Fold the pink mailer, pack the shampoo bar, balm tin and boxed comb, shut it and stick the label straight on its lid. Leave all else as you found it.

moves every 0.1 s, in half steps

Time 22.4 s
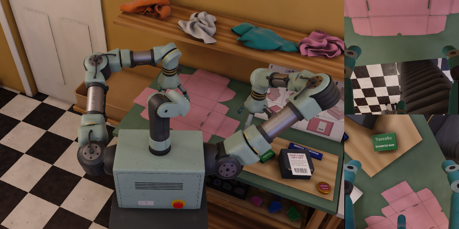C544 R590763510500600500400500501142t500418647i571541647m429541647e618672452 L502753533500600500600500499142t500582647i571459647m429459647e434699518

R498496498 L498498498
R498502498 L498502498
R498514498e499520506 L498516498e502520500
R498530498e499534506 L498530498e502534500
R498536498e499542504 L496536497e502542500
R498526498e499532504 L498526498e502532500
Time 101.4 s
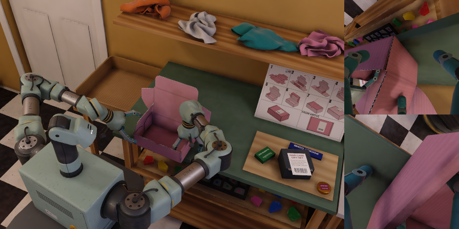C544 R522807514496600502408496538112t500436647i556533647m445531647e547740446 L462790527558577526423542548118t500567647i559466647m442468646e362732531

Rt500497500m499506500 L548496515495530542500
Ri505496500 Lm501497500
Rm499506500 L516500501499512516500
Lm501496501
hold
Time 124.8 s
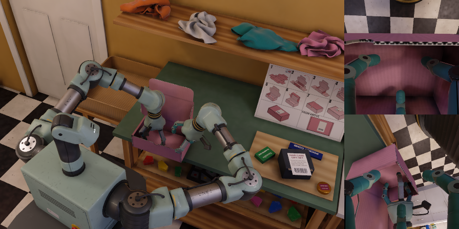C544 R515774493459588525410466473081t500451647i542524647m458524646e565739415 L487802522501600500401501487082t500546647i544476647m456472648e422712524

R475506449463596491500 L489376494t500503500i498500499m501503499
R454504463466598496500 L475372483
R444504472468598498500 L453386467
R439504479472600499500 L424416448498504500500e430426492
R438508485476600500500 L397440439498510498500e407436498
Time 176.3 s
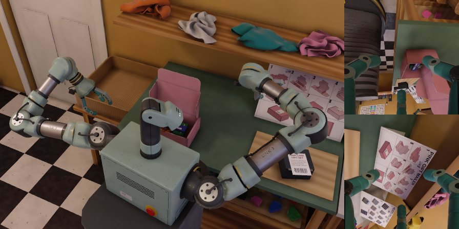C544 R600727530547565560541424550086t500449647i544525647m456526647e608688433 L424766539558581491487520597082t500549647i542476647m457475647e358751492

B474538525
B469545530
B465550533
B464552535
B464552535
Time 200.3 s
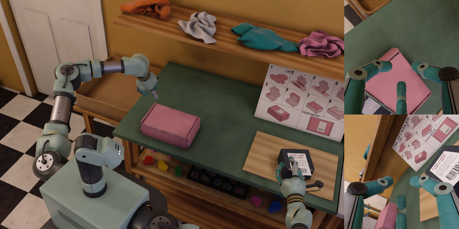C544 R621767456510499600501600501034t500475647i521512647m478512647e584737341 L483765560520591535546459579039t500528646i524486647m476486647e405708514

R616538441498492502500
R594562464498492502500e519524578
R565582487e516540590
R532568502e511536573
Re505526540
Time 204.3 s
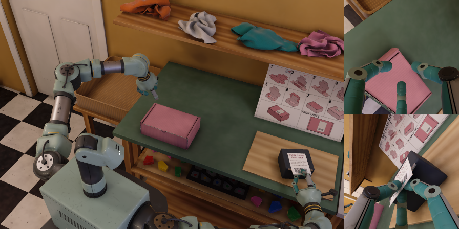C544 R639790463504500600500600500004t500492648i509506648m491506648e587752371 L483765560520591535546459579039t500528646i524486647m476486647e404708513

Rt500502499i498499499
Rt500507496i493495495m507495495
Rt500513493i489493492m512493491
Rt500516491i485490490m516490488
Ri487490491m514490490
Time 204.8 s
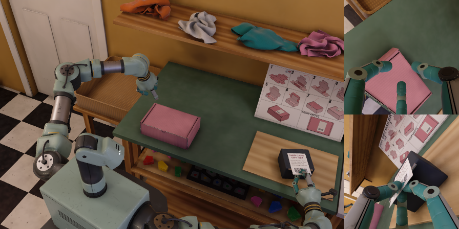C544 R639790464504500600500600500000t500493646i506504646m494504646e587752372 L483765560520591535546459579039t500528646i524486647m476486647e404708513

Ri486491490
Rm515491490
Rt500514493
hold
Rt500513493
hold
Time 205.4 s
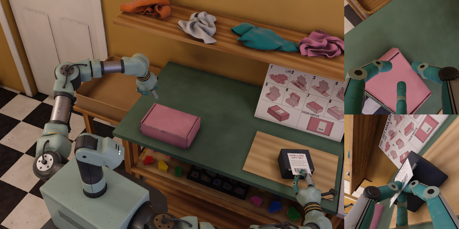C544 R639790464504500600500600500000t500493647i506505645m494505646e587752372 L483765560520591535546459579039t500528646i524486647m476486647e404708513

R496488499
R494474497
R494460497
R495452495
R491436496t500513492
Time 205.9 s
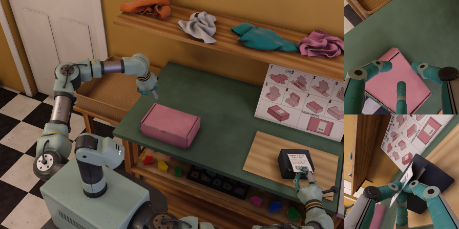C544 R639784463504500600500600500000t500493647i506505645m494505646e587748369 L483765560520591535546459579039t500528646i524486647m476486647e404708513

R483408503500502500500
R460402517500504500500
R427418536500508500500
R398450547500510500500e498472455
R387476551500512500500
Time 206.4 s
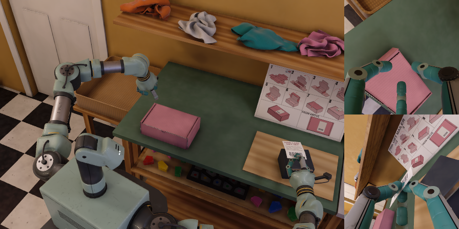C544 R627769469509500600500600500000t500493646i506505645m494505646e588737358 L483765560520591535546459579039t500528646i524486647m476486647e404708513

R387490551498512500500
R394498550498510500500
R398498547498508500500
R403498544498508500500
R401498545498510500500
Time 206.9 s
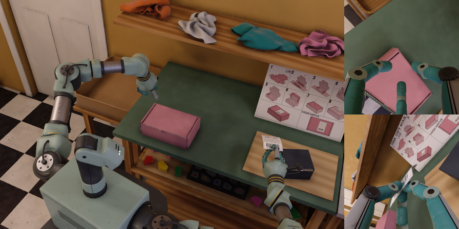C544 R606769479516501599499600499000t500493646i506505645m494505646e587741356 L483765560520591535546459579039t500528646i524486647m476486647e405708513

R394498548498512500500e506494560
R387500555498514500500e506496572
R376502559496516499500e503496596
R365502565496516499500
R356504568496516499500
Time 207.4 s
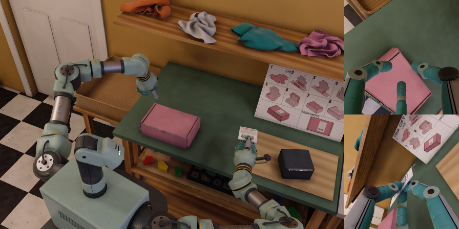C544 R581769492526501597499600499000t500493646i506505645m494505646e588741371 L483765560520591535546459579039t500528646i524486647m476486647e405708513

R354502570496516499500
R352502569498518500500
R351500571498518500500e446546665
R351500571498516500500
R352500569498516500500 L502498498
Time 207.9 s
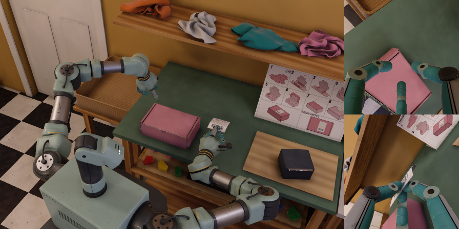C544 R550769507537503593499600497000t500493646i506505645m494505646e580749403 L483765560520591535546459579039t500528646i524486647m476486647e405708513

R352506567496512501500 L525508494
R352508567493508503500e393556633 L554516491
R354512566491504505500e387542622 L577524487
R354514566489502504500 L586526487
R355516564489502504500 L565520487
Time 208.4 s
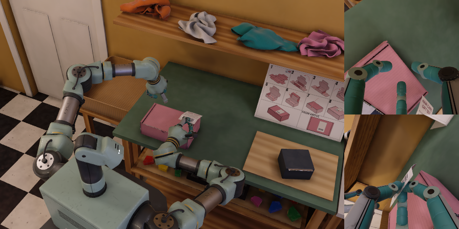C544 R519773522542510590496600491000t500493646i506505645m494505646e558760431 L495769559520592535547460579039t500528646i524486647m476486647e415710514

R357516560489500504500
R395510542
R441504522
hold
L503496496500502500500
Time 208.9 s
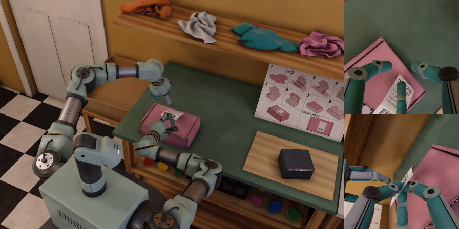C544 R503775529542514590495599487000t500493646i506505645m494505646e540765442 L498770559521591535546459579039t500528646i524486647m476486647e419711513

hold
hold
hold
hold
hold
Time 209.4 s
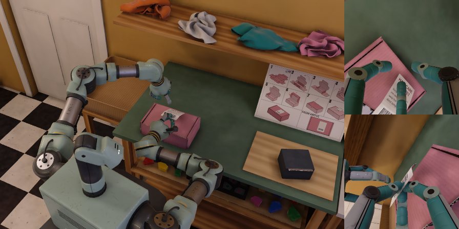C544 R503775529541514590495599487000t500493646i506505645m494505646e540765442 L498770559521591535547459578039t500528646i524486647m476486647e419711513

R505498495 L503496496
hold
hold
hold
hold
R502516498489500506500e504492501 L541522475
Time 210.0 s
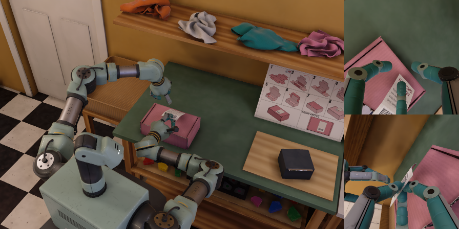C544 R503775529541514590495599487000t500493646i506505645m494505646e540765442 L498770559521591535547459578039t500528646i524486647m476486647e419711513

R506534501478500510500e506490501 L581548455
R508544501480500511500 L597572448
R506544499486500508500 L581574457500498500500
R502530498 L545562474
L519542485
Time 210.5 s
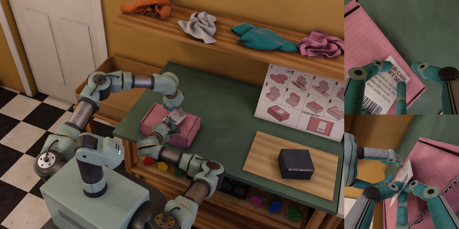C544 R505784530540526588489597476000t500493646i506505645m494505646e541765442 L513783551520592534547460579039t500528646i524486647m476486647e434717511

L503528492
L501522496
L501516496
hold
Li500497501m499498501
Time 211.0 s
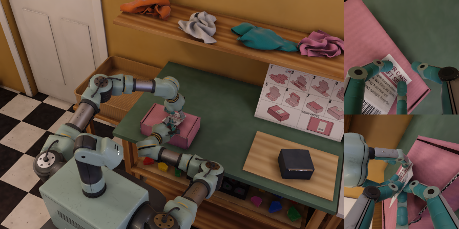C544 R504784529540526588489597476000t500493646i506505645m494505646e541765442 L514786550521591535546459579038t500528646i524489646m477488646e435720512

Lm498498501
Li500496501m498497501
Li500495501
Rt500495499 Li501495502m497497502
Li501494502
Rt500495499 Lm497496502
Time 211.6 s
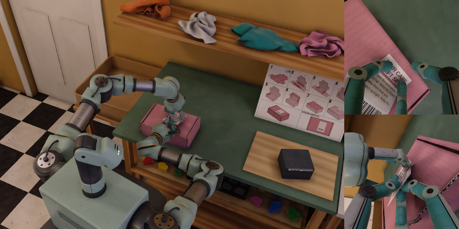C544 R504784530540526588489596476000t500487646i506501645m495501645e541765442 L514786550521591535546459579038t500528646i524488646m477487646e435720511

R499496496t500495500 Li501494502
Rt500495499 Li501493502m496496503
Rt500495499m514495491
Rt500495499 Lm496496503
Rt500493500 Li501493502
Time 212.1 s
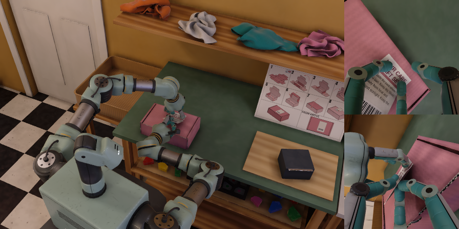C544 R504784529540526588489597476005t500480645i506498644m495498644e541765442 L514786550521591535546459579038t500528646i524488646m477487646e435720511

Rt500493501 Li501492502m495496503
Ri486497492
Lm494495503
Li501492502
Li501491502
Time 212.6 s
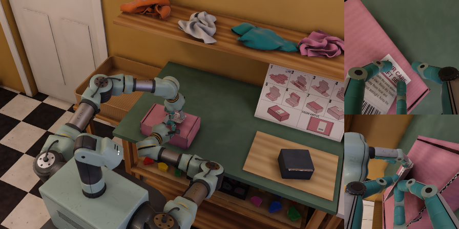C544 R504784529540526588489597476009t500474646i506497643m495497644e541766442 L514786550521591535546459579038t500528646i524487646m477486646e435720511

hold
Li502491502m493495502
hold
Li502491502
R502498500
Li503491502m493495503
Li503490502
hold
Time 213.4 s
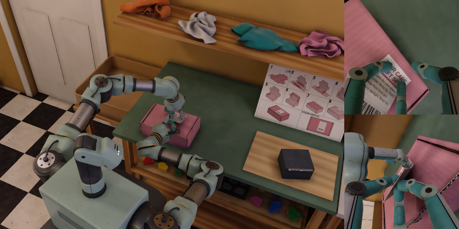C544 R504784530540526588489597476009t500474646i506497643m495497644e541765442 L514786551521591535546459579039t500528646i523487646m476486646e435720511

Lm492495503
Li504490502
R500498498
R497500493
R496500487
R493500484
R493500483 Li505490502m491496503
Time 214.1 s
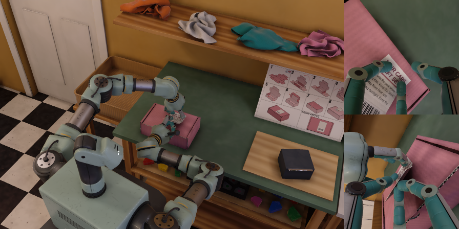C544 R503784528540526588489597476009t500474646i506497643m495497644e541766441 L514786551521591535546459579039t500528646i523487646m477486646e435720511

R490498478
R489498472 Li505489502
R488498467
R487498469
R490498478
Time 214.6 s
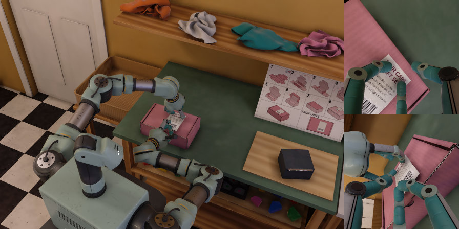C544 R501784522540526588489597476009t500474646i506497643m495497644e540770440 L514786551521591535547459579039t500528646i523486646m476486646e435720511

Li506489503m490495503
hold
hold
R500498498
hold
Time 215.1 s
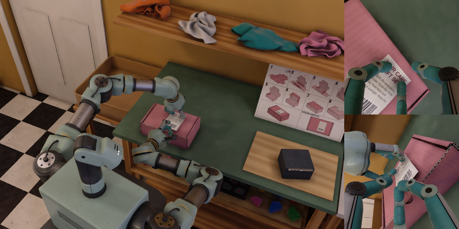C544 R500784521540526588489597476009t500474646i506497643m495497644e540771440 L514786551521591535546459579039t500528646i524486646m476486647e435720511

R521490485494500501500i518514503m482514503 L499502496
R558474461484500507500t500492500i525518503m476517503e558478472 L497482493e503486496
R593460443471500513500t500484500i531521503m470520503e592460453 L490472476
R617450435462500518500t500483500i525517501m475517501e608440442 L477476445
R625448437454500520500t500488500e607422438 L473490436i501502499m505502498
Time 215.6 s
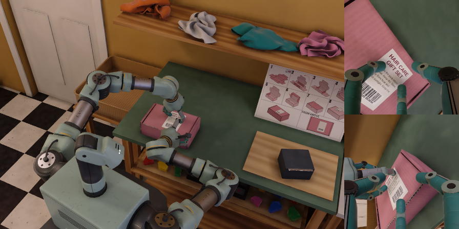C544 R516779513537543582482590460065t500458647i535519647m466518647e552766433 L512783546521591535547460579053t500528646i529476649m467481649e433716511

R626448441449502522500i507505500 L478508453i497508498m508504498
R627448445447502523500i502502500m497502500 L488520478i496509498m508504498
R629450448447500525500 L495528493
R607458458455500523500 L498524498
R564470471 L498514498
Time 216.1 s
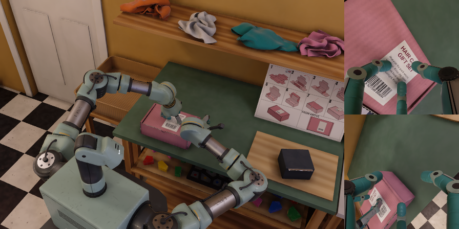C544 R542771502528574561469567432074t500455647i539523646m461522647e571747419 L510786541521591535546459579040t500528646i525487646m476487647e430715512

R525486486 L498500498i499500500
L496478499m500499500
L489468480i498498500m500498500
L475472447i499499500
R496496497500500500500 L469490434
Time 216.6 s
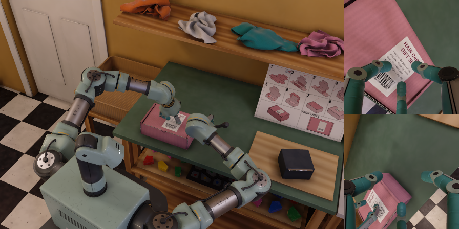C544 R544770501527577558468564430074t500455647i539523646m461522647e573744417 L509783539521592535546460579040t500528646i524486646m476486647e428712512

L476510451
L488522478
L497530493
L498526498
L498514498
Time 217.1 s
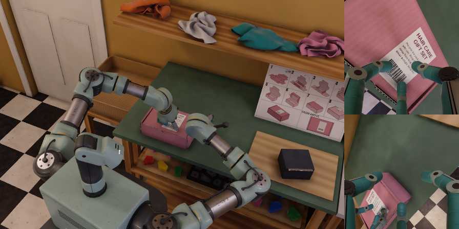C544 R543770501527577558468564430074t500455647i539523646m461522647e573744417 L506787533521591535546459579039t500528646i524487646m476487646e426712512

L498512498i501499501
Li501498501
Li501497501
Li501496502m499497502
hold
Li501495502m499496502
Lm498496502
Li501494502
Lm498495502
R498498500 Li501494502m497495502
Li501493502
Lm497495502
Lm497494502
Li501493502
Li501492502m496494502
L496506499t500504500i505490502m492492502
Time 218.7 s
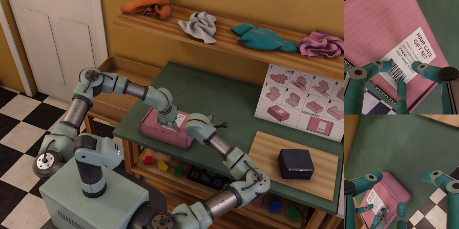C544 R543770501527577558468564430074t500455647i539523646m461522647e573744417 L506787533521591535546459579039t500528646i524487646m477487646e426712512

L484472501t500513500i515484502m483487502
L467434502t500516500i521481501m477483501
L435414511i523483500m477484499
L403416517i508498499m494498499e403454499
L378434525i499506499m503505499e380468499
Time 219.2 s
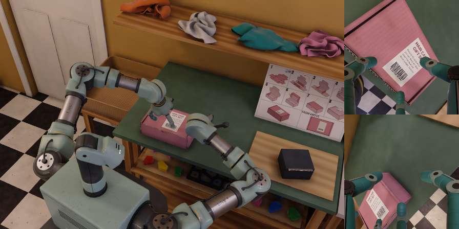C544 R543770501527577558468564430074t500455647i539523646m461522647e573744417 L497776534521591535546459579086t500544646i545469647m454470647e416705512

L365444531i495509499
L360450534
L360452534i498503500m502502500
L360452532
L367454529m501501500
